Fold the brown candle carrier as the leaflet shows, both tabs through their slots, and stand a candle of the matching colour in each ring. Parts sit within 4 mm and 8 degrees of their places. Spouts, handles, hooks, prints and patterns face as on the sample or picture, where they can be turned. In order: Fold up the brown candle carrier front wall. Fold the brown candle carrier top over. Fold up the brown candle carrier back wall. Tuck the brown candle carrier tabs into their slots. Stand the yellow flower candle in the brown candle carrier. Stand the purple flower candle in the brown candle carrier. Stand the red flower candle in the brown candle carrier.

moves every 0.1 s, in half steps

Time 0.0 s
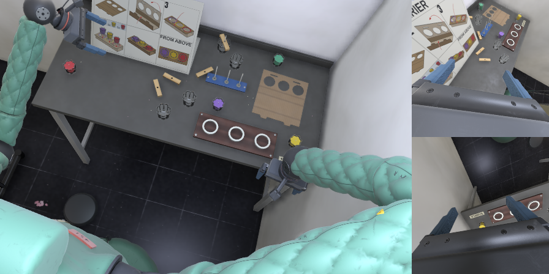C568 R586778324500600500408500538110e596610266 L444770443576565507509501400110e358809348

R496496498 L496498498
B497502497
B489508491
L497496497 B479516482
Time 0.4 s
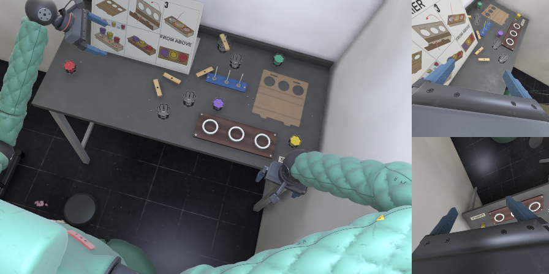C568 R585779320499600500408500540110e594610263 L446770441575566506507500400110e357809347

B469523473
B460530465
R492494494 B454535459
B451537457
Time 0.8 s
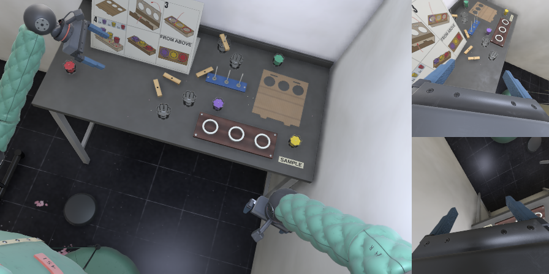C568 R572777291500600500413500550110e577609238 L446769427576565498497501400110e350809344

B449539455
B449539455
B454535459
B458531463
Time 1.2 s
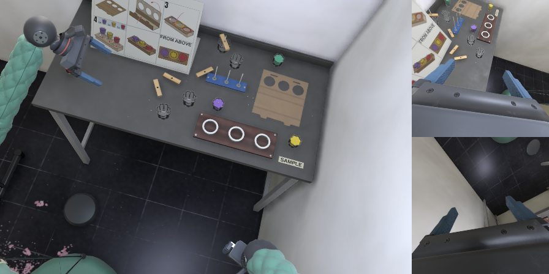C568 R555778262500600500420500560110e554611207 L448770412575565488484501401110e342809342

B466525470
B475518479
B487510489
hold
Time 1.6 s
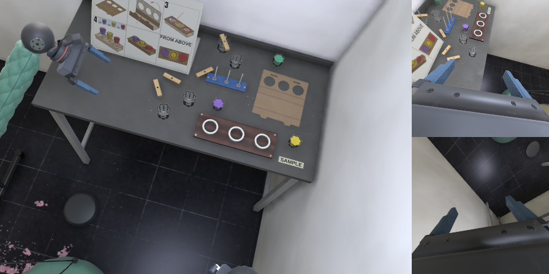C568 R546778250500600500423500564110e540611192 L447769405574565484479501402110e337809341

hold
hold
hold
hold
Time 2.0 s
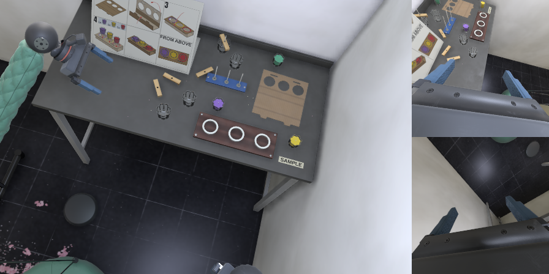C568 R548779250499600500423500564110e540611192 L448770406574565484479500402110e337809341

hold
hold
hold
hold
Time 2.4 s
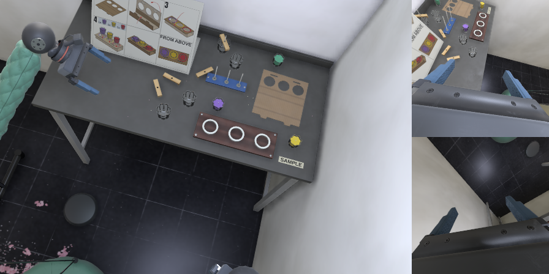C568 R547778250500600500423500564110e539610192 L447770405574565484479501402110e337809341

hold
R494496493505494503460e522530448 L496494494502502501486
R489494486515488507460e533552390 L494490489504502502500
R485498480524480509460e537574352 L498486481508504506500
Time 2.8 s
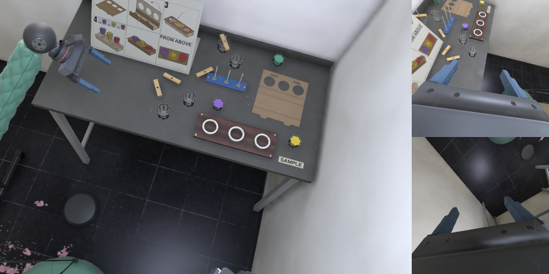C568 R546778249496600506420493559093e542615180 L447769404573566485478502403096e336809341

R484500477530472512460e531586347 L502484477512508508500
R483504485534468511474e522588362 L508488482513512510500
R480510500540464509500e518592380 L517494486518516513500
R477514511544460505500e517608382 L521498492522520515500
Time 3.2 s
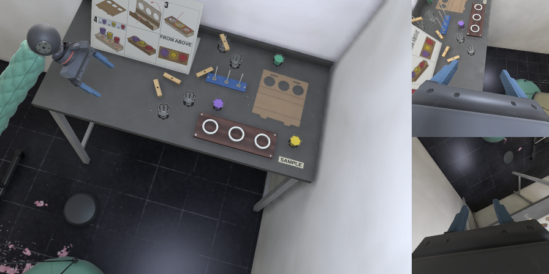C568 R543780246484594530409474533056e545630150 L450767400566574487468512406096e336806346

R474516519546458501500e513622385 L524498491524524515500e505462551
R469516519547460498500e508634391 L524496487525526514500e486448564
R463518523547462493500e501654393 L520496485525528512500e483446565
R461516526544464490500e496666399 L516496485522528510500
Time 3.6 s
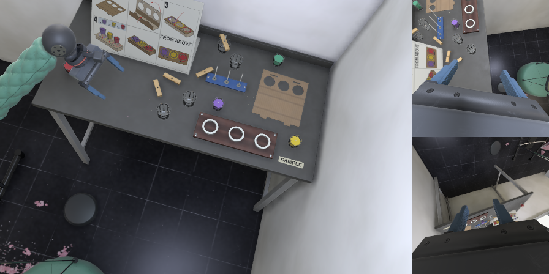C568 R537784251475580554404472497056e546656126 L456767398555582489449523417096e333796358

R458516529543464487500e489674414 L517500486520528509500
R451518539548462482500e485682432 L521500488522532510500
R443520551552460478500 L521502488524536511500
R437518559554462474500 L520502490523538508500
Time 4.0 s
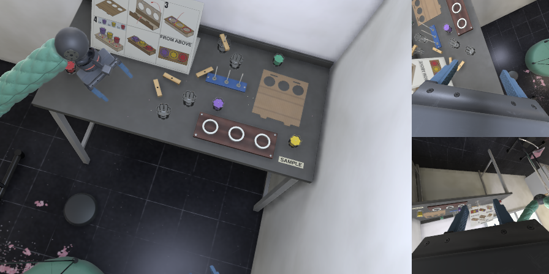C568 R527789261466562571407492463056e543690111 L461768395546588490429531437096e335790365

R431518563555464470500e470692479 L518502489523540508500e508454545
R427514563553466467500e467686496 L517502488521540507500e497442554
R423510568552466464500e466678511 L513502491521540507500e506448545
R419506571551468462500e460678525 L514504489518540508500
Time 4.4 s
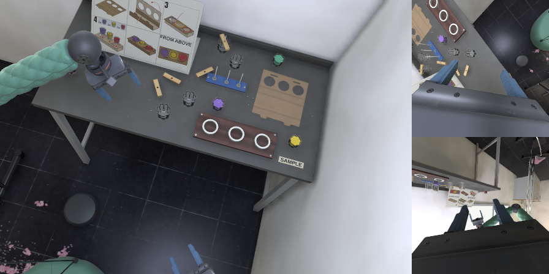C568 R512792275459541581422531445056e537727109 L465769393538592492412533466096e335780374

R415504575552472460500e450682537 L514502489518540508500
R415504575550474459500e445674547 L514504489516542508500
R413498574548476458500 L513504491516542508500
R411496574544480457500 L512504492516542508500
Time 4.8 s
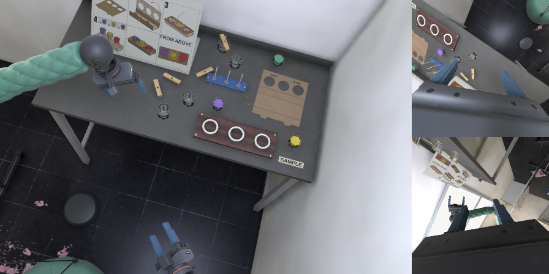C568 R494793291453524585448570451056e526761118 L468771391530595493405530498096e339774378

R408494575542482456500e450628574 L510506492516544508500
R411492574541482455500e459610580 L508506493515544507500
R411490574541484455500e461600585 L508506493513544506500
R414488573539486454500 L508504493513544506500e517468521
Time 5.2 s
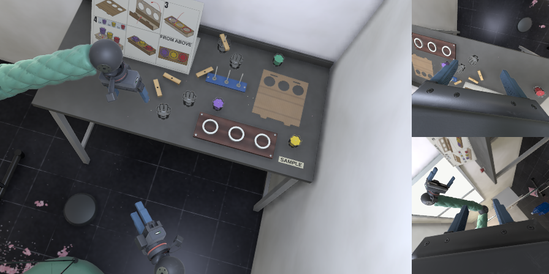C568 R476792307449515585480594471056e517785133 L471773390523597495408523532096e342770381

R411488574536488451500 L508506493513544506500e509448533
R414488573534490450500 L506504496510544507500e509450528
R416486573532490449500 L503506497510544507500
R415486575530492445500e469560605 L505506494510546507500
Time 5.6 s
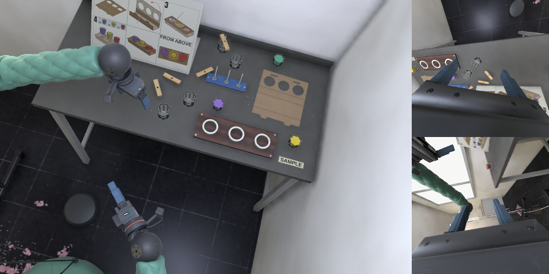C568 R458790323448513584518598496056e511798152 L473775389517599497422515561096e343760387

R419488575526496444500e460562607 L503508493508544506500
R420486578524498438500e446564612 L503506495508546506500
R427486581521500435500e438560617 L500506496507546508500
R438488582513504433500e432554619 L502504496506544507500
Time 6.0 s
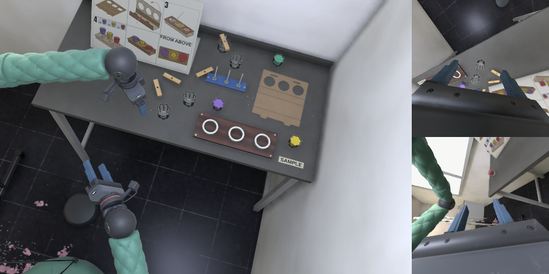C568 R442788340454521586559580511056e500812174 L473777388510599498447507584096e346757389

R451490579507510433500e431544620 L503506495506544507500
R467488571499514431500e436534620 L502508496506544507500
R484488563492520430500e443522619 L502508496506546507500
R505488546482526434500e454510615 L500508496504544506500
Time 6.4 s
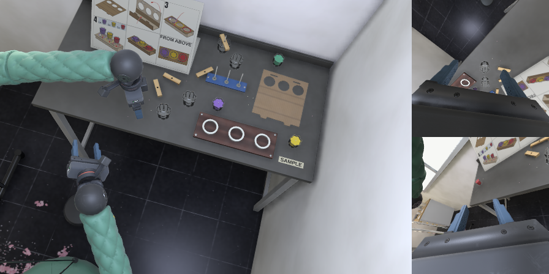C568 R436786356480541589591542501056e485820197 L474779388505600499477502597096e348753390

R524486529475532440500e465502609 L500506496504542506500
R538484509471536449500e475496598 L500504496504536506500
R541486492470536460500 L502502496502528505500
R534488485476530471500 L500502496501520503500
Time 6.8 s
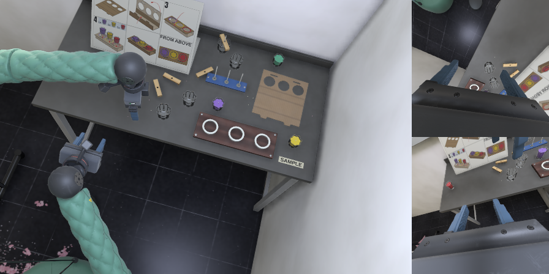C568 R443783358518559579596506473056e479820217 L474781388501600500501500600096e350751391

R522492486483518484500 L500500496501512503500
R511496490493510492500
hold
hold
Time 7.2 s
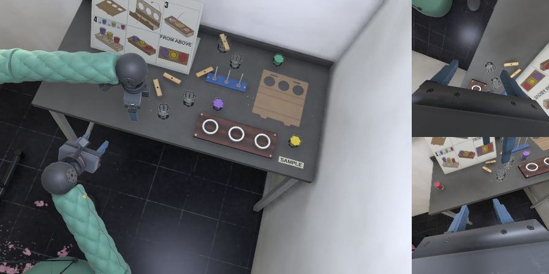C568 R445783356526561574594500467056e478819222 L474781388500600500505500600096e350750391

hold
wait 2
L500494496
R500496496
L500494496
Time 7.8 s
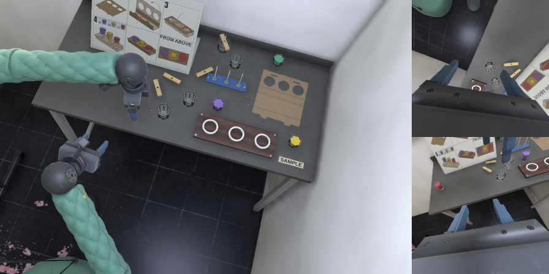C568 R445783356526561575594500467056e478819222 L474781388500600500505500600096e350750392

R500496496
hold
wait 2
B502499499
B505498499
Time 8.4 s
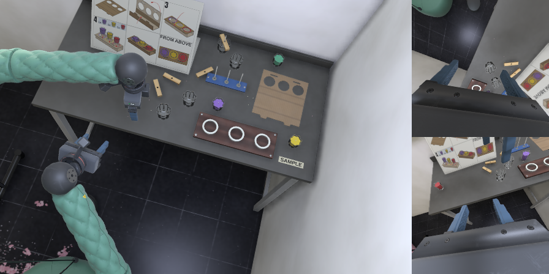C568 R446783356526561575594500467056e479819222 L474780388500600500505500600096e351750392

B508497498
B511496498
B514495497
B516493496
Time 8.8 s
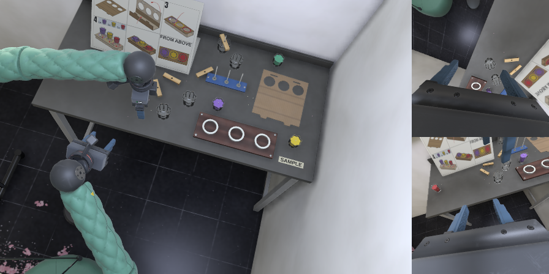C568 R452783359527561574594500466056e483819224 L480781390500600500506500600096e356750394

B518492495
B521492495
R500496496 B524491495
B526489494
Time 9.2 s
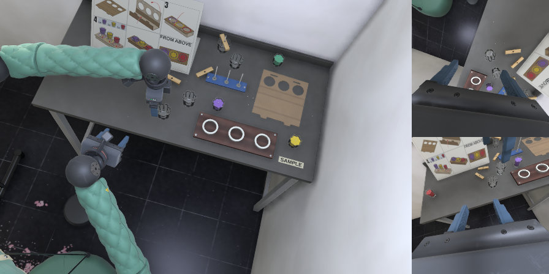C568 R462783362528561574594500465056e491819226 L491780393500600500507500600096e367750399

B528489493
B529489493
B531487493
B533486492
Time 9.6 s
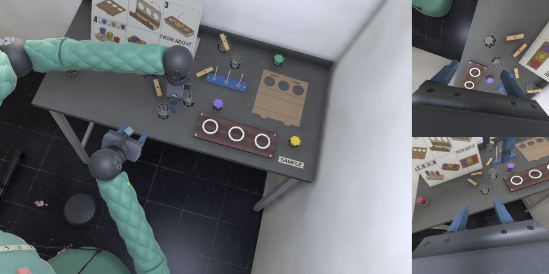C568 R478783367529561573593500463056e503819230 L507781397500600500509500600096e382750405

B534487492
B535486491
B536485491
B537485491
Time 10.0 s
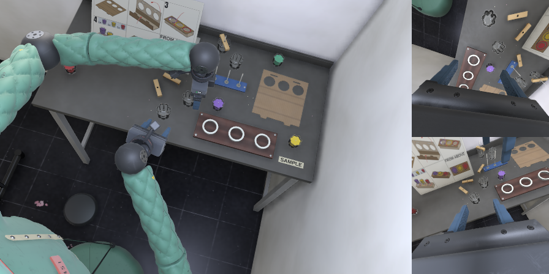C568 R496783371531561572592500460056e518819235 L526781401500600500512500599096e401750412

B537486492
B538485491
B537485491
B537485491
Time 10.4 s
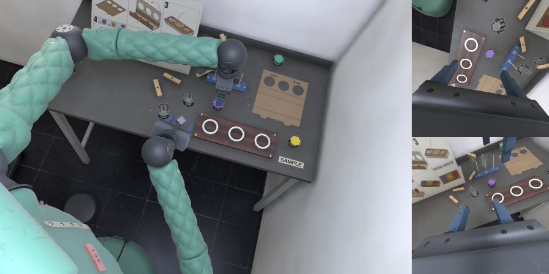C568 R515783376533561572591500458056e533819239 L546780405500600500514500599096e421750420

B537485492
B535486492
B534486492
B533487492
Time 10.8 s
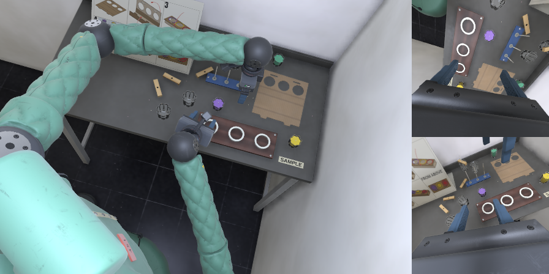C568 R533783380535561571590500456056e548819243 L565781408500600500517500599096e440750426

B532487492
B530488493
B529489493
B527489493
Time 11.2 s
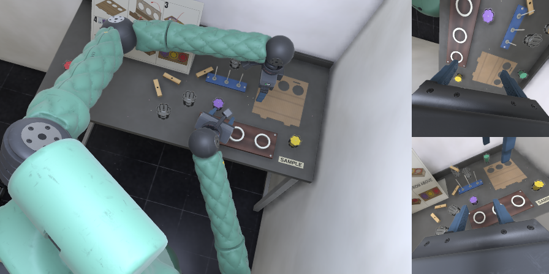C568 R548783383536561570589500454056e561819246 L581781410500600500519500598096e457750431

B524490494
B522491495
B521492495
B518493496
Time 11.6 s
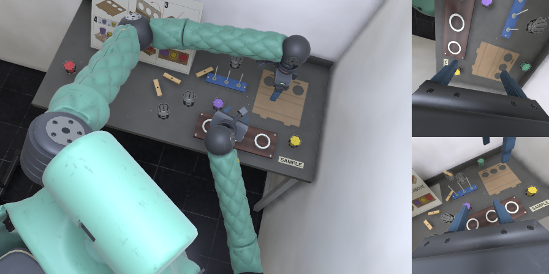C568 R559783385538561570588500453056e570819247 L592780412500600500520500598096e470750435

B515494497
B512495497
B509496498
B507498499
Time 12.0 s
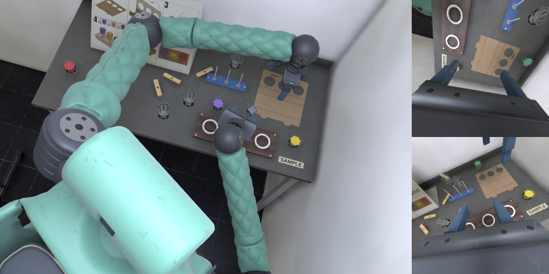C568 R565783386538561569588500452056e576819248 L598781413500600500521500598096e477750437

hold
hold
hold
L500496496
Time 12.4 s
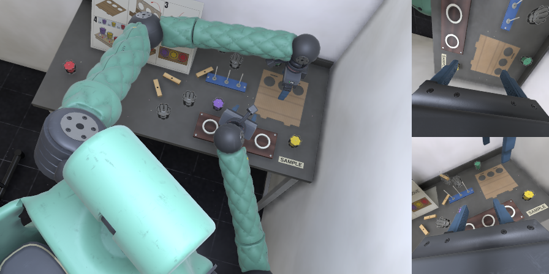C568 R565783387538561569588500452056e576819249 L598780413500600500521500598096e478750437

hold
hold
hold
hold
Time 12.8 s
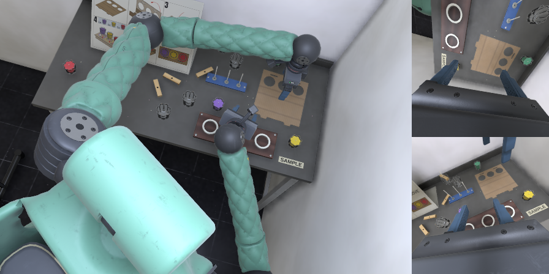C568 R566783387538561569588500452056e576819249 L599781413500600500521500598096e478750437

hold
R499500497 L504506495
R501506498 L515520496500502500500
R506514501500502500500 L532540493500504500500
R507522503500504500500 L548556491500504500500
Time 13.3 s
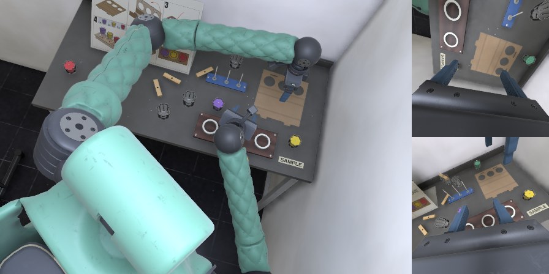C568 R566785387538561569587500452056e576819248 L602785413500600500522500597096e480752436

R510532507 L560570488500504500500
R511540509500504500500 L564578490
R511542509e489506491 L560584490501504498500
R506542505500504500500e487506490 L550588492
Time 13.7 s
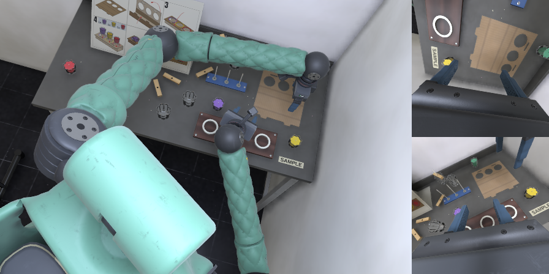C568 R568793390540562568586500449056e575820246 L615802411499600499525501597096e491757429

R504536502 L534586494
R502528501 L522580495
R501518498 L511558494
R499510497 L505536498
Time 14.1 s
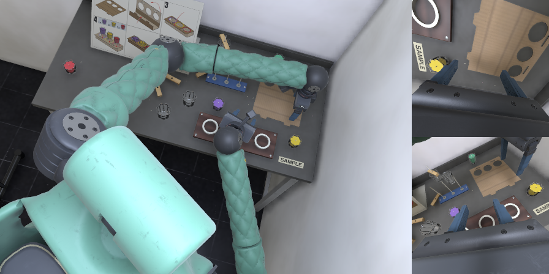C568 R569800390541562567586500448056e574820243 L620819411500600499525501597096e495763424

L501514498
hold
hold
hold
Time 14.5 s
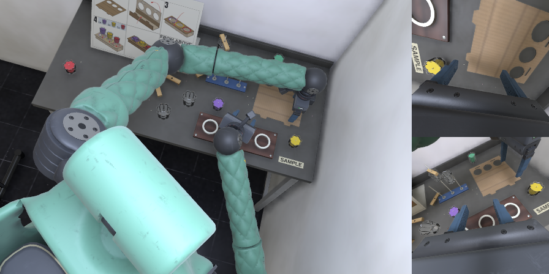C568 R569800390541562567586500448056e574820243 L621821411500600500525500597096e495764424

L502504496
L502516496
L500534496
L500546496
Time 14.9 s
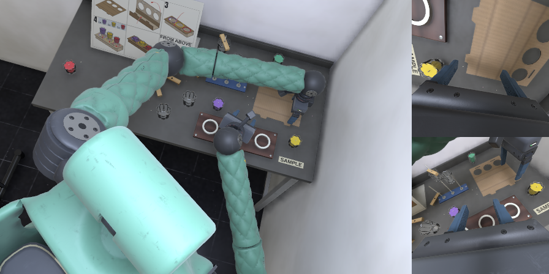C568 R569800390541562567586500448056e574820243 L621826410500600500525500597096e495766422

L500548496e513514486
L500542496
L502532496
L499524497
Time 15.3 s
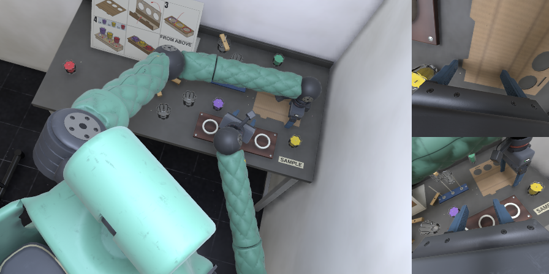C568 R569800390541562567586500448056e574821243 L621835410500600500525500597096e495768420

L499520497
L499518497
L499518497
L499524497
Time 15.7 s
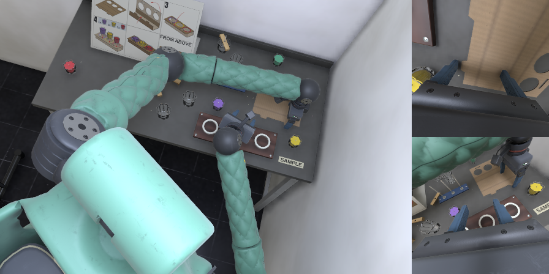C568 R569800390541561567586500448056e574821243 L621837410501600501525498597096e495769420

L499526497
L500528500495500502497
L499530502
L499532502
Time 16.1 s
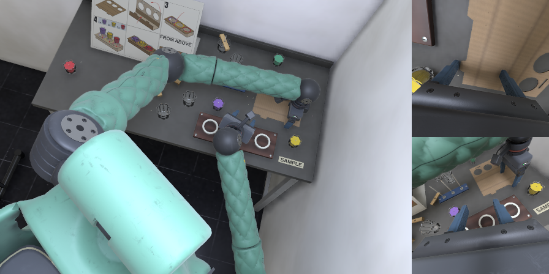C568 R569800390541561567586500448056e574820243 L621837411501600501525499597093e496769419

L500532500495502502497
hold
L498532499495500502497
hold
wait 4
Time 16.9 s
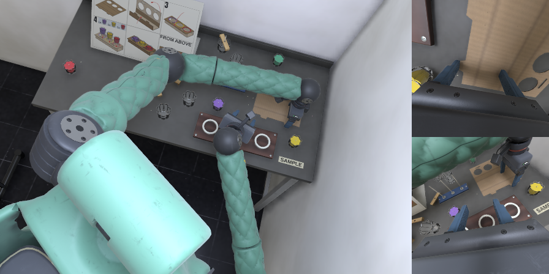C568 R569800390541561567586500448056e574820244 L621837411500600501525499597090e497769419

L497534497492500494496
R501498498 L495532496489502486500
L495532497486500483500
L495530497483500485500
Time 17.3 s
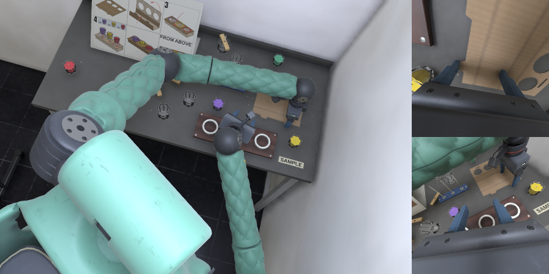C568 R569800390541561567586500448056e574820243 L621837411509600499525499597090e492771420

L495528497477500494508
L496524498470500504500
L496522498465502508500
L497522501467502509500
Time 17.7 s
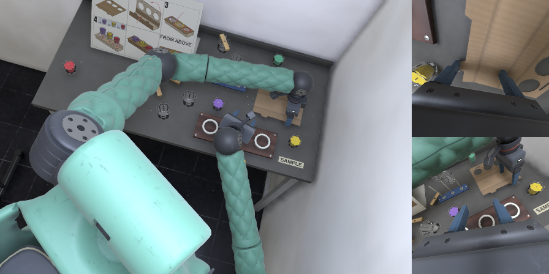C568 R569800390541561567586500448056e574820243 L622836411511599489525508596089e490772420

L496524498470500508497
L496524500472500509500
L496524500472500507497
L496524500472500507500
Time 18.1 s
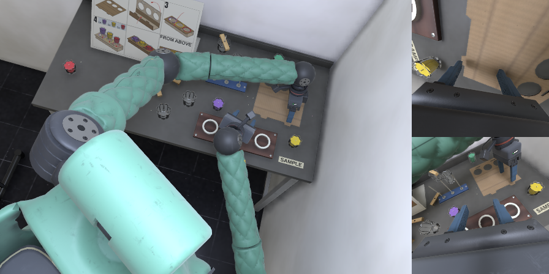C568 R569800390541561567586500448056e574820243 L622834412507596473525525594080e493772419

L496524498475500506497
L496526500475500506500
L495524497478500505497
L496526500479498503500
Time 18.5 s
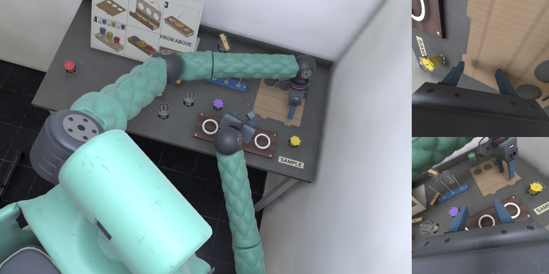C568 R569800390541561567586500448056e574821243 L622833414505592462524536590071e495772418

L495524497481498502497
L495526497481500502500
L495524496483500503497
L495524497483498503500
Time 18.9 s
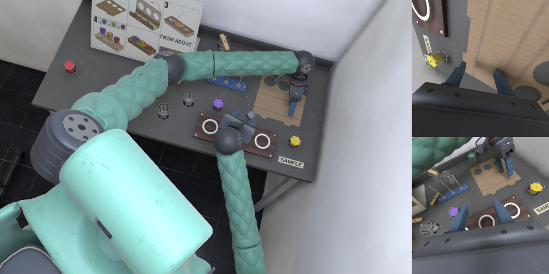C568 R569800390541562567586500448056e574821243 L622832415505589454524544587063e496772417

L495522496486498502497
L495524496488498503500
L496522494492500503497
L495522496
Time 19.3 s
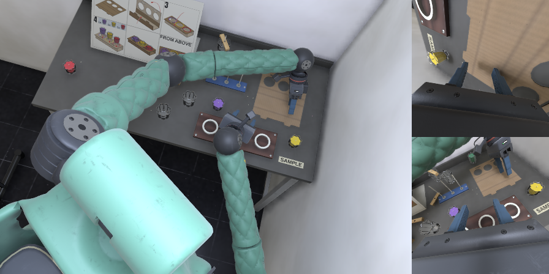C568 R569800390541562567586500448056e574821243 L623832416504586449523549584055e497772417

L496520494497500501500
L496520494503500499500
L496520494506500501500e506498496
L497520497508502502500
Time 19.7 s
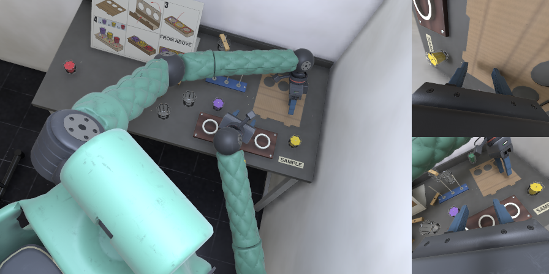C568 R569800390541561567586500448056e574820243 L623832416505587452523546586055e497772417

L497520497510502502500
L497518497511502501500
L496518498506502501500
L498516499
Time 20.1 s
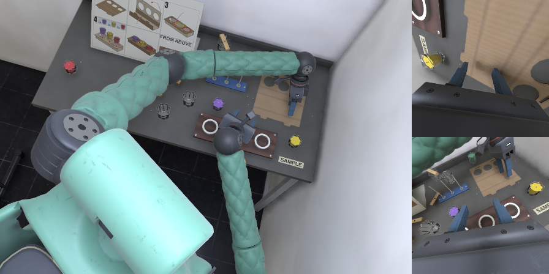C568 R569800390541561567586500448056e574820243 L622833416503591458523540589055e496771418

hold
hold
L498510499
L498502499
L498490499
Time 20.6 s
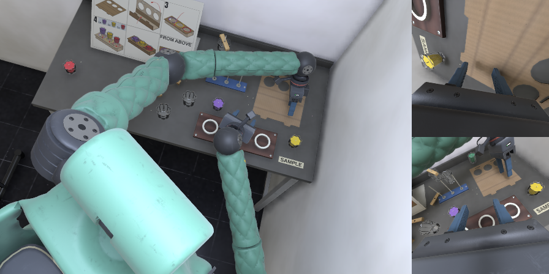C568 R569800390541562567586500448056e574820243 L622833416503591458523540588055e497771418

L498478499
L497472497
L496474494501500498540
L497486492504500500500
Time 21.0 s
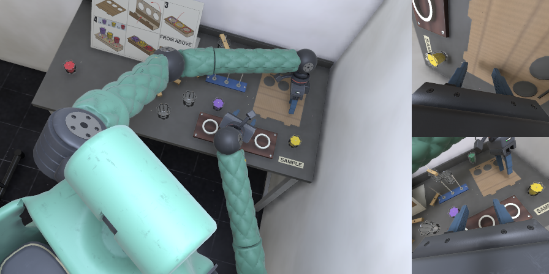C568 R569800391541562567586500448056e574821243 L622829416503591458523540588058e495770420

L500498491511500501500
L499506488517502501500
L498508486523502502500
L498508486528502502500
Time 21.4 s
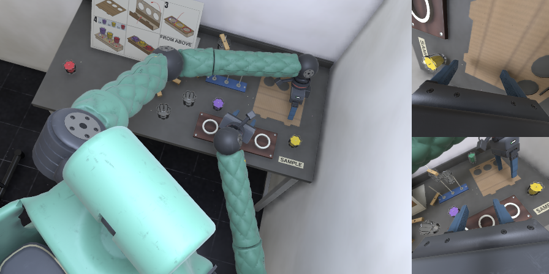C568 R569800390541562567586500448056e574820243 L622830414502595468524530592096e495769420

L496508485530502501500
L495508482532502502500
L496508485530502503500
L498506486526502501500
